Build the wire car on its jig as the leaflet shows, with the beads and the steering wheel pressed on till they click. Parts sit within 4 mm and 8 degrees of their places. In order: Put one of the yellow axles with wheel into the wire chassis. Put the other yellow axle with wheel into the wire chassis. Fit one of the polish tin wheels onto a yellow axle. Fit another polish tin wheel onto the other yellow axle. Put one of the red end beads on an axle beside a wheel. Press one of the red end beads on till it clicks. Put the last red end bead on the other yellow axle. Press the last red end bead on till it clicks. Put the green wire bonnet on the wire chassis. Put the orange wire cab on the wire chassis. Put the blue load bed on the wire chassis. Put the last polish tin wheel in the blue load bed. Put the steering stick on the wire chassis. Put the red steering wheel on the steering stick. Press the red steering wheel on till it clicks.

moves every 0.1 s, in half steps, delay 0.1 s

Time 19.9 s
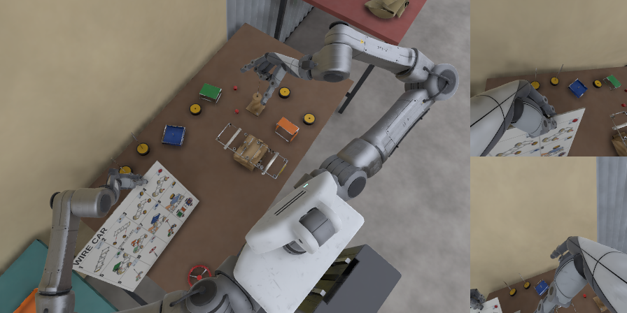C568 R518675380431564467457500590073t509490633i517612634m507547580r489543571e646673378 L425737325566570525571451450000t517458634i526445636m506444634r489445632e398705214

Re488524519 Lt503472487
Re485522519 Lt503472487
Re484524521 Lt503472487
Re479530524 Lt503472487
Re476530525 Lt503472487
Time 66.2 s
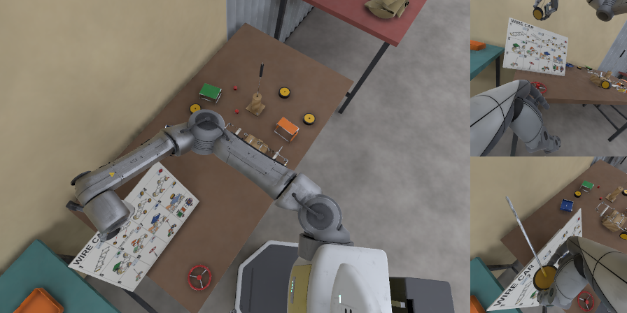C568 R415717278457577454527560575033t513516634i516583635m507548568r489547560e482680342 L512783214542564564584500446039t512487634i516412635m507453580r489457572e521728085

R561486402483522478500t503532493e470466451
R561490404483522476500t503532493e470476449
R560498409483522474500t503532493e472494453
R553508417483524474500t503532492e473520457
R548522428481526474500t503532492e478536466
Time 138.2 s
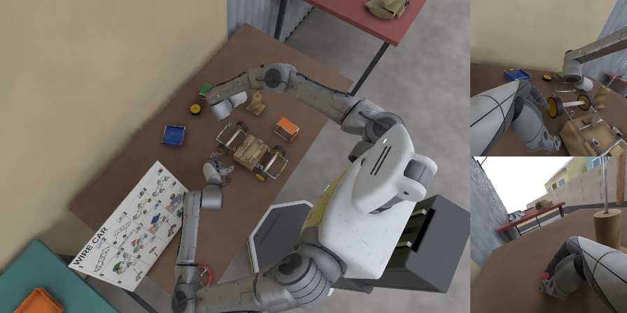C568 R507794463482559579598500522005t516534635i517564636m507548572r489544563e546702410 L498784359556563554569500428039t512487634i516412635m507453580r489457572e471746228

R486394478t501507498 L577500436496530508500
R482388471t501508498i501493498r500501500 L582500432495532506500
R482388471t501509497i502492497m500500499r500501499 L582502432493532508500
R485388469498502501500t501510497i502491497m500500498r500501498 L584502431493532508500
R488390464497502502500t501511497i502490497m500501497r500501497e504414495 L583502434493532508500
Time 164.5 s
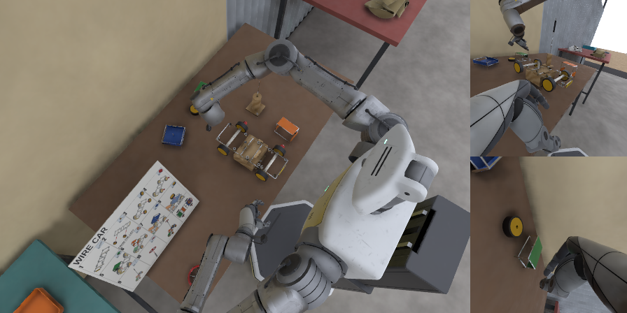C568 R482775440544564562421495561006t516534634i517566635m507547580r489543571e544686410 L535784306565573522532500405039t512487634i516411635m507453580r489457572e470723199

R429510532501476502500t498489500i499512500
R445508526498480501500t498489500i500511500
R466504515500486503500t498489500i500511500
Rt498489499i500511500
Rt498489499i500511500
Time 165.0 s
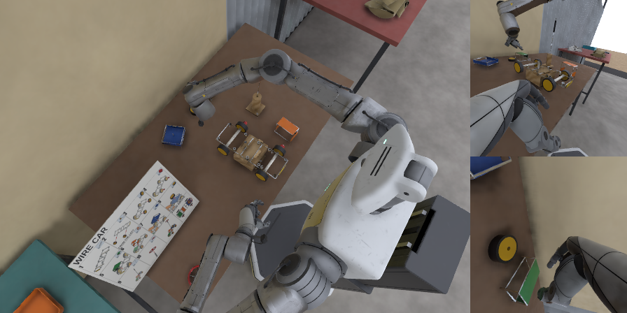C568 R467777446535564568413496548030t513518635i516583636m507547580r489543571e541690406 L535784306565573522532500405039t512487634i516411635m507453580r489457572e470723199

Rt498489500i500511500
Rt498489500i500510500
Rt498490500i500510500
Rt498490500i500510500
Rt498490499i500510499
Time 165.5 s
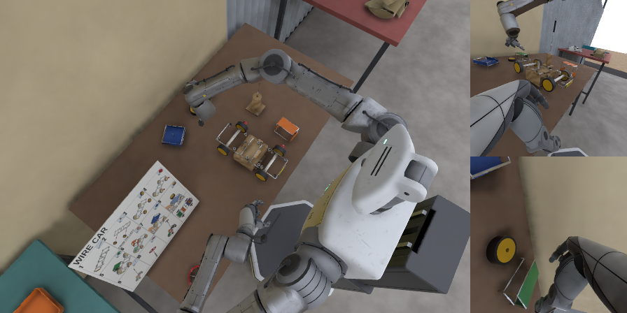C568 R467777447533564569412495547060t510499634i516603636m507547580r489543571e541690407 L535784306565573522532500405039t512487634i516411635m507453580r489457572e470723199

Rt499493499i501507499
hold
hold
Ri500501500
hold
hold
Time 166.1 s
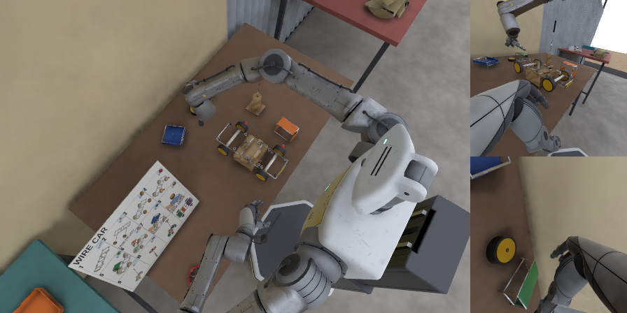C568 R467777447533564569412495547073t509490633i517613634m507547580r489543571e541690407 L535784306565573522532500405039t512487634i516411635m507453580r489457572e470723199

hold
R509516513
R513534525
R518546531
R518546531
R517538527
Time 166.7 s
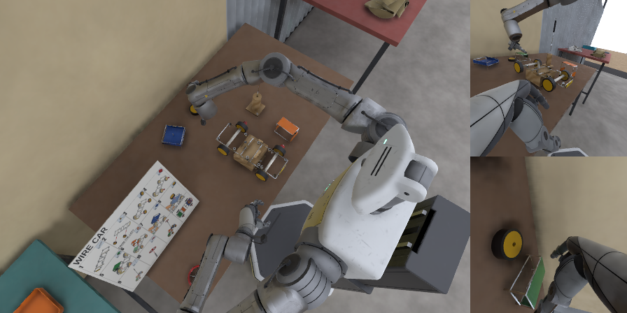C568 R469785452534564569412495548073t509490633i517613634m507547580r489543571e542696407 L535784306565573522532500405039t512487634i516411635m507453580r489457572e470723199

R514528519
R508512511
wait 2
R502498499
Rt500503501i499498501
Rt501506500i499495501
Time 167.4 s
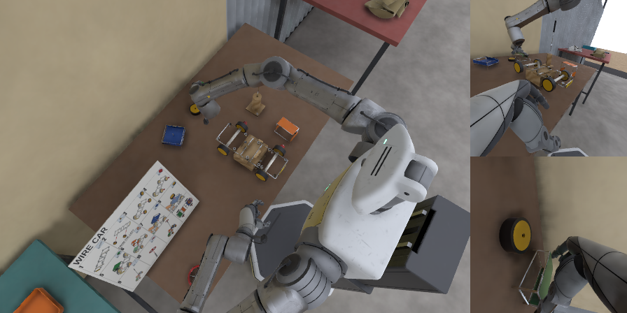C568 R471789455533564569412495547073t509490633i517613634m507547580r489543571e543699407 L535784306565573522532500405039t512487634i516411635m507453580r489457572e470723199

Rt501505500
Rt501504500i500497500
Rt501505500i500501499
Rt500501500i500507498
Rt500509501i501500500m500500499r500500499
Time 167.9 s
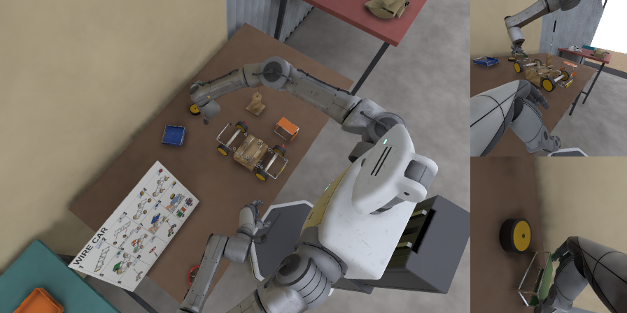C568 R471789455533564569412495547062t510497633i516603637m507547580r489543571e543699407 L535784306565573522532500405039t512487634i516411635m507453580r489457572e470723199

Rt500516502i500490502m500500496r500500497
Rt501522501i501483502
Rt500520501m500500497r500500497
Rt500520500i501484502m500500497r500500497
Rt500520500i500483502m500500497r500500497
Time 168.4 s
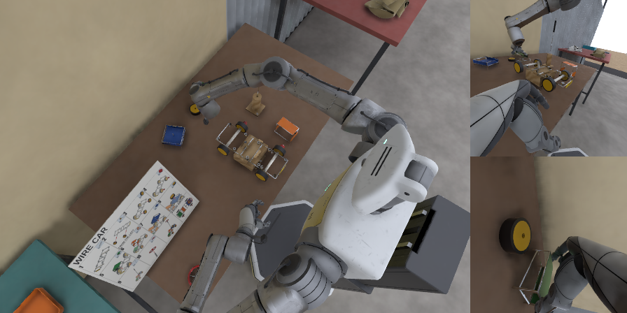C568 R471789455533564569412494547057t511502634i516602637m507547575r489543567e543699407 L535784306565573522532500405039t512487634i516411635m507453580r489457572e470723199

Rt500520500m500500497r500501497
R504494499t500518500i501481502m500500497r500501497
R506472495t500518500m500500497r500501497
R513448488499506498500t500518500m500500497r500501497
R531440465499520498500t499518499i501482501m500500497
